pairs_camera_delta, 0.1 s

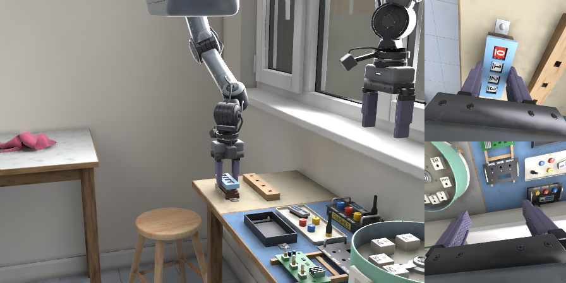R 352 -31 973, 0 97 24, -31 -23 92, 94. L 48 119 1510, 1 97 24, 96 -7 28, 42. Base. Camera 534, 0 -97 -25

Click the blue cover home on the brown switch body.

R: position x=+0 y=+0 z=+0 | L: position x=-1 y=+0 z=+1 rotation rx=+0.0 ry=-0.2 rz=-0.1 grip=-13 | base forward=+0 left=+0 turn_left=+0.0
